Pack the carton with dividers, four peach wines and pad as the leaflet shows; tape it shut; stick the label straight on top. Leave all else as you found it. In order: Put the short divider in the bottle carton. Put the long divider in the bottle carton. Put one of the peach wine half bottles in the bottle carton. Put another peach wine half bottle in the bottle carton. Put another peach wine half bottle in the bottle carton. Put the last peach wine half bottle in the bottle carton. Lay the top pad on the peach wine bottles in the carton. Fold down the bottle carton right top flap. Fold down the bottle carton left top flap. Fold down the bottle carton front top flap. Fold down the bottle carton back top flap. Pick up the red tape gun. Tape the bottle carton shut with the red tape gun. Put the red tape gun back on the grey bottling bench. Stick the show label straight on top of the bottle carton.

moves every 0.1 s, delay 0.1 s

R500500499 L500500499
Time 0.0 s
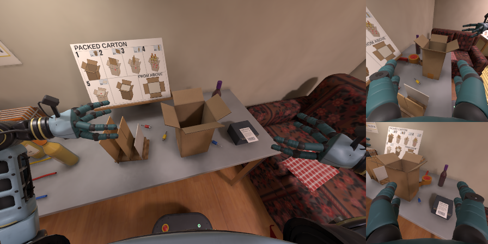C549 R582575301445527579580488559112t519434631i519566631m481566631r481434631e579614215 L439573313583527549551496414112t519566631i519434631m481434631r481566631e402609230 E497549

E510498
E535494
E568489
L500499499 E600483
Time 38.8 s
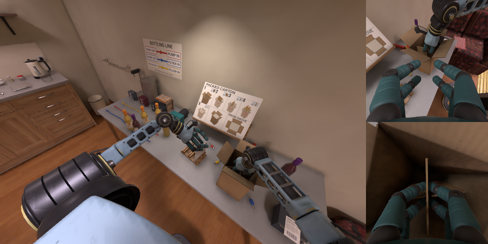C542 R579661326512597522592498460000t519494630i519506630m481506630r481494630e581593238 L524617336581557486483499401024t519520631i519480631m481480631r481520631e421603297 E538542

R500501499500521499500
R500499499500522500500
R500499498500522500500
R500499498500521500500
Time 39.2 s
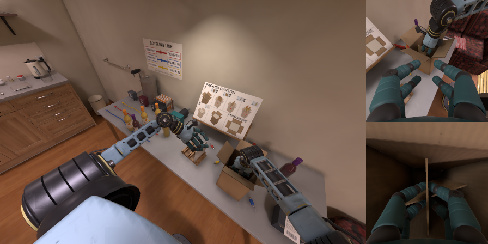C542 R579662326518597518578497438000t519494630i519506630m481506630r481494630e577592241 L524617336581557486483499401024t519520631i519480631m481480631r481520631e421603297 E538542

R499499499500520499500
R499499499500518500500
R500499498500515500500
hold
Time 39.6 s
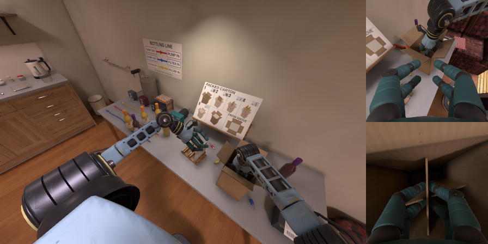C542 R579662326521597514562497422000t519494630i519506630m481506630r481494630e574591244 L524617336581557486483499401024t519520631i519480631m481480631r481520631e421603297 E538542

hold
R500499498500498499500
R500499498500493499500
R500500498500489500500
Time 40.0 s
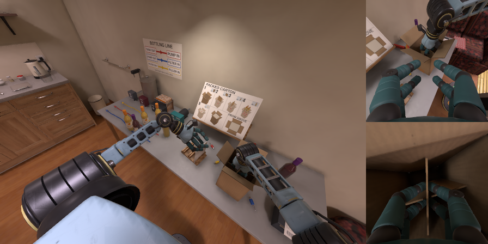C542 R579662326522597514562497422000t519494630i519506630m481506630r481494630e574591244 L524617336581557486483499401024t519520631i519480631m481480631r481520631e421604297 E538542

R500500498500486500500
R501501498501487500500
R501502498501489500500
R500505498500492500500
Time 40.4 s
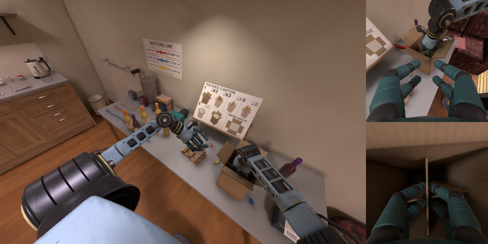C542 R579662326520597517573497432000t519494630i519506630m481506630r481494630e576592242 L524617336581557486483499401024t519520631i519480631m481480631r481520631e421604297 E538542

R500506498
R499505498500498500500
R500502498
hold
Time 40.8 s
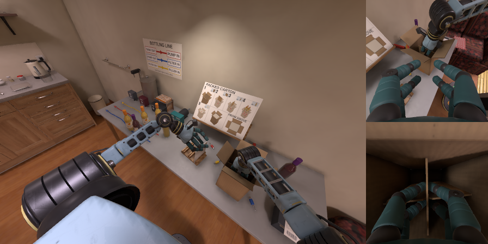C542 R579664326519597518576497435000t519494630i519506630m481506630r481494630e576592242 L524617336581557486483499401024t519520631i519480631m481480631r481520631e421604297 E538542

hold
R500495498
R500492498500501500500
R500491498500505500500
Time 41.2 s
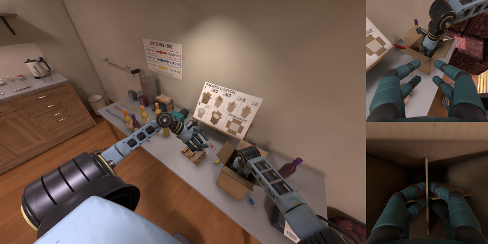C542 R579663326519597518576497435000t519494630i519506630m481506630r481494630e576592241 L524617336581557486483499401024t519520631i519480631m481480631r481520631e421604297 E538542

R499494498500509500500
R498497499500513500500
R498498499500515500500
R499499498500515500500
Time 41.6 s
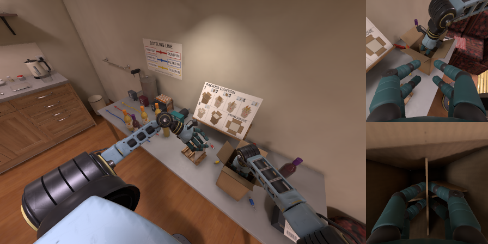C542 R579662326521597515567497425000t519494630i519506630m481506630r481494630e575591243 L524617336581557486483499401024t519520631i519480631m481480631r481520631e421604297 E538542

R499498498500512500500
hold
hold
R500500498500497500500
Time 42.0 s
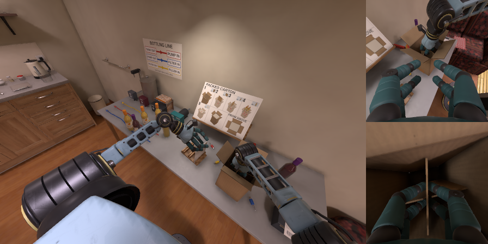C542 R579662326522597513558497419000t519494630i519506630m481506630r481494630e573590244 L524617336581557486483499401024t519520631i519480631m481480631r481520631e421604297 E538542

R500500498500493500500
R500500498501489500500
R500500498501487500500
R500501498501487500500
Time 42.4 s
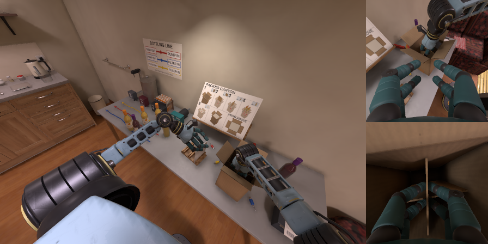C542 R579662326521597515567497426000t519494630i519506630m481506630r481494630e575591243 L524617336581557486483499401024t519520631i519480631m481480631r481520631e421604297 E538542

R500502498500489500500
R500505498500492500500
R500506498500495500500
R500505498
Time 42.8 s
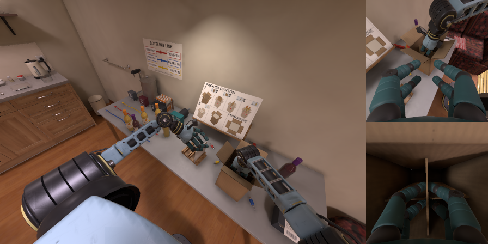C542 R578664326519597518574497433000t519494630i519506630m481506630r481494630e576592242 L524617336581557486483499401024t519520631i519480631m481480631r481520631e421604297 E538542

hold
hold
hold
Rt500517491i500471479m500471479r500528481
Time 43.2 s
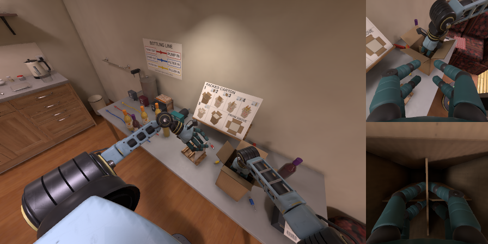C542 R578664326519597518575497434000t519494630i519506630m481506630r481494630e576592242 L524617336581557486483499401024t519520631i519480631m481480631r481520631e421604297 E538542

Rt500506498i500489495m500489495r500510495
Rt500499500i500501500m500501500r500499500
Rt500497500i500503500m500503500r500497500
Rt500495500i500504500m500505500r500495500
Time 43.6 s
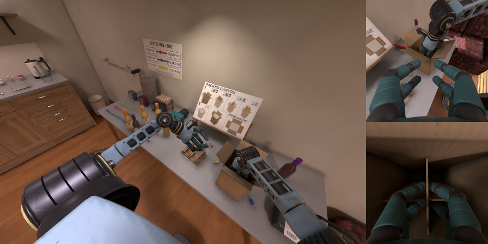C542 R578664326519597518575497434001t519492631i519509631m481509631r481492631e576592242 L524617336581557486483499401024t519520631i519480631m481480631r481520631e421604297 E538542

Rt500493500i500506500m500506500r500494500
hold
Rt500497500i500503500m500503500
Rm500501500
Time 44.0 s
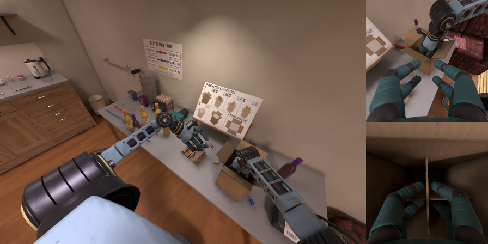C542 R578664326519597518575497434013t519485631i519514631m481514631r481486631e576592242 L524617336581557486483499401024t519520631i519480631m481480631r481520631e421604297 E538542

hold
hold
hold
R500498498
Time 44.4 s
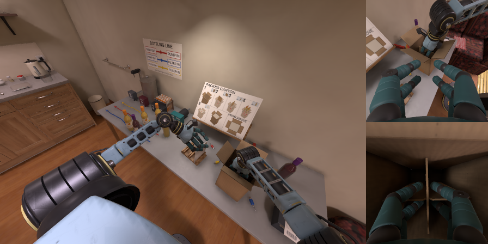C542 R578664326519597518575497434013t519485631i519514631m481515631r481486631e576592242 L524617336581557486483499401024t519520631i519480631m481480631r481520631e421604297 E538542

R500492498
R501485498
R501474498
R500466499
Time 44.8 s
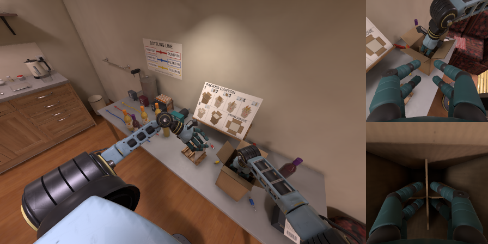C542 R579660325519596518575497434013t519485631i519514631m481515631r481486631e578591241 L524617336581557486483499401024t519520631i519480631m481480631r481520631e421604297 E538542

R500457499
R500450499
R501445498
R500443498
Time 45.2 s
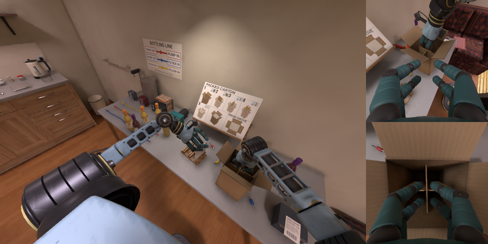C542 R579644326519596518575498434013t519485631i519514631m481515631r481486631e584587240 L524617336581557486483499401024t519520631i519480631m481480631r481520631e421604297 E538542

R500448498
R500454499
R500465499
R500475498
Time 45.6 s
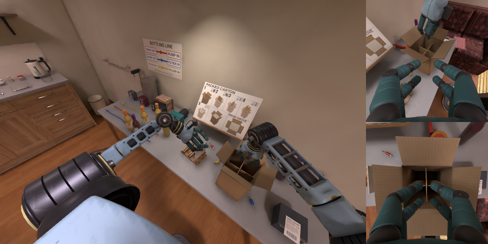C542 R579628326519596518575498434013t519485631i519514631m481515631r481486631e587581241 L524617336581557486483499401024t519520631i519480631m481480631r481520631e421604297 E538542

R500486498
hold
hold
hold
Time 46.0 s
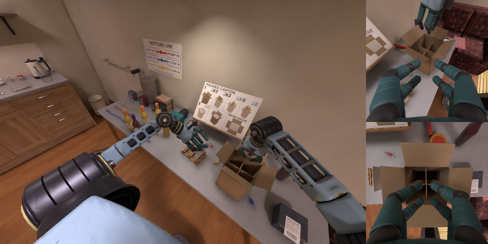C542 R579624326519597518575497434013t519485631i519514631m481515631r481486631e587580242 L524617336581557486483499401024t519520631i519480631m481480631r481520631e421604297 E538542

R500499498
B501503500
B502508500
B504514500
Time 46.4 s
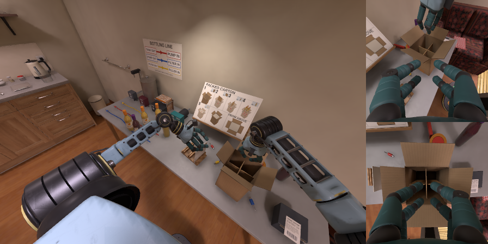C542 R578624326519597518575498434013t519485631i519514631m481515631r481486631e587580243 L524617336581557486483500401024t519520631i519480631m481480631r481520631e420604298 E538542

B505520500
B506527500
B508532500
B510537500
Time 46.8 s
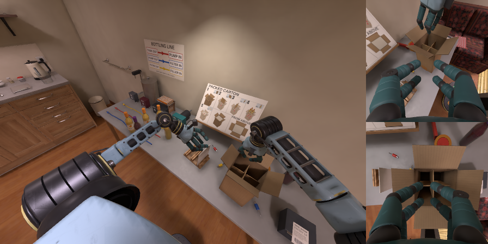C542 R578624326519597518575497434013t519485631i519514631m481515631r481486631e587580243 L524617336581557486483500401024t519520631i519480631m481480631r481520631e421604297 E538542

B511542500
B511546500
B512550500
B514554501
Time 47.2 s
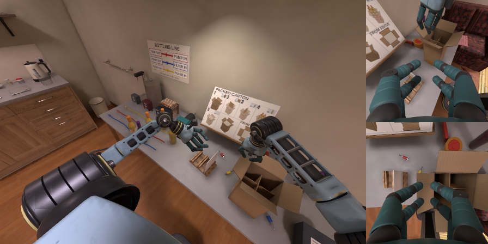C542 R578624326519597518575497434013t519485631i519514631m481515631r481486631e587580242 L524617336581557486483499401024t519520631i519480631m481480631r481520631e421604297 E538542

B515557501
B515560500
B515562500
B516563500
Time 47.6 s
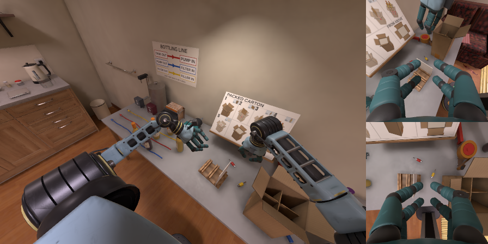C542 R578624326519597518575497434013t519485631i519514631m481515631r481486631e587580242 L524617336581557486483499401024t519520631i519480631m481480631r481520631e421604297 E538542

B516564500
B516564500
B516564500
B516563501
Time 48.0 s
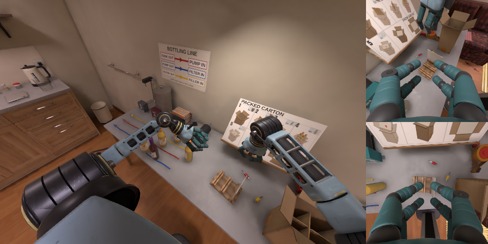C542 R579624326519597518575497434013t519485631i519514631m481515631r481486631e587580242 L524617336581557486483499401024t519520631i519480631m481480631r481520631e421603297 E538542

B516562501
B515560500
B515557500
B514554500
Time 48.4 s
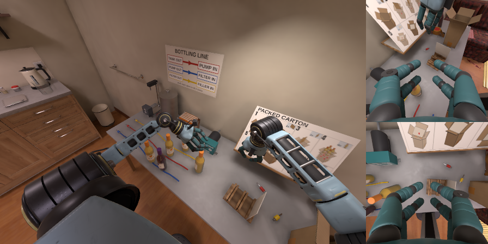C542 R579624325519597518575497434013t519485631i519514631m481515631r481486631e588580241 L524617335581557486483499401024t519520631i519480631m481480631r481520631e421603296 E538542

B513550500
B511546500
B510542500
B509537500
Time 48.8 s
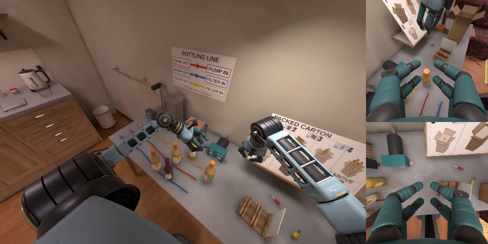C542 R579624325519597518575497434013t519485631i519514631m481515631r481486631e588580241 L524617335581557486483499401024t519520631i519480631m481480631r481520631e421603296 E538542

B508532500
B507526500
B505521500
B504514500
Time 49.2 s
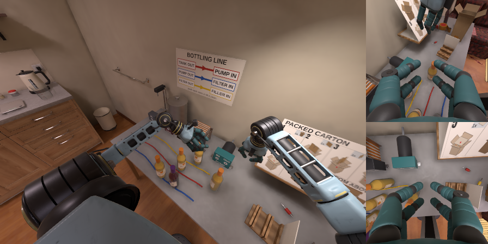C542 R579624325519597518575497434013t519485631i519514631m481515631r481486631e588580241 L524617335581557486483499401024t519520631i519480631m481480631r481520631e422603296 E538542

B502508500
hold
hold
hold
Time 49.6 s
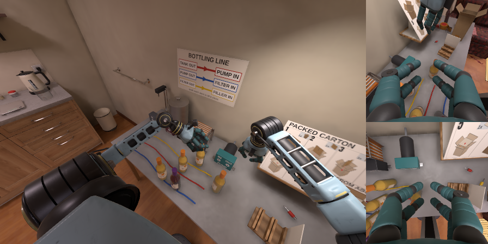C542 R579624325519597518575497434013t519485631i519514631m481515631r481486631e588580241 L524617335581557486483499401024t519520631i519480631m481480631r481520631e421603297 E538542

hold
hold
hold
hold
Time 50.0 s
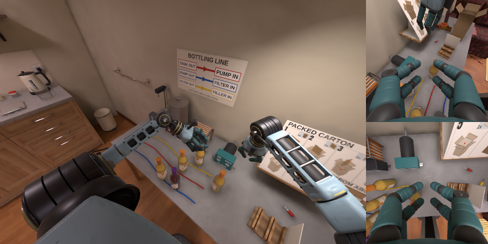C542 R578624326519597518575497434013t519485631i519514631m481515631r481486631e587579242 L524617336581557486483499401024t519520631i519480631m481480631r481520631e421604297 E538542

hold
hold
E488502
E463506
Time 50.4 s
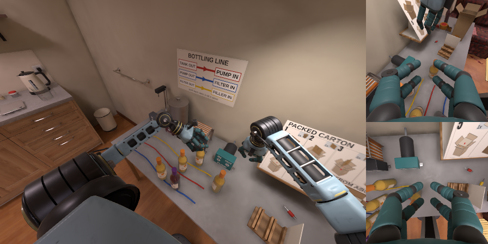C542 R578624326519597518575497434013t519485631i519514631m481515631r481486631e587580243 L523617336581557486484499401024t519520631i519480631m481480631r481520631e420603296 E537542

E429511
E396516
E370520
E356523
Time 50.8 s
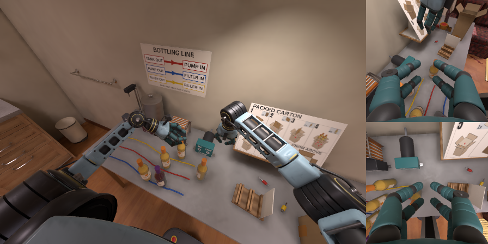C545 R536623348511597523594497465013t519485631i519514631m481515631r481486631e575578273 L482615337581557516520499402024t519520631i519480631m481480631r481520631e400602264 E517545

E356523
E369521
E395516
E431511
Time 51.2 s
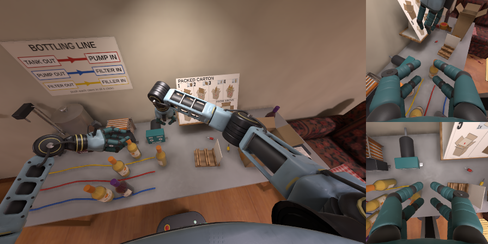C550 R464621350497597526598497521013t519485631i519514631m481515631r481486631e537576307 L424613311559557557569499428024t519520631i519480631m481480631r481520631e395600206 E484550

hold
hold
hold
hold
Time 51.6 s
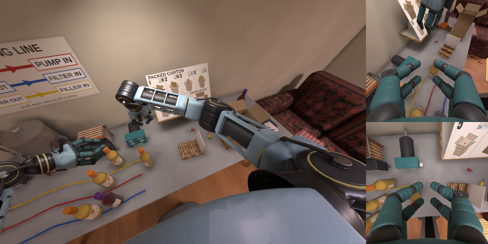C551 R449620345494597525594497533013t519485631i519514631m481515631r481486631e527575312 L414613302552557564578499437024t519520631i519480631m481480631r481520631e398599193 E477552

hold
hold
R500502493499499501500t500497500i500503500m500503500r500497500 L499502500496497500500
R498506487498499502500t500494500i500507500m500507500r500493500 L496505501492494500500
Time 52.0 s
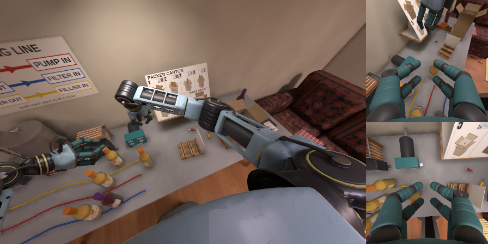C551 R449620344494597525594498534014t519485631i519515631m481515631r481486631e527576312 L414613302551558564578499438024t519520631i519480631m481480631r481520631e398599193 E477552

R496511477495498504500t500494500m500506500 L493508502488490501500
R494516469493497506500 L490510503485488501500
R491521460491496506500 L489511503483486501500
R490524454490496506500 L489512503482486501500
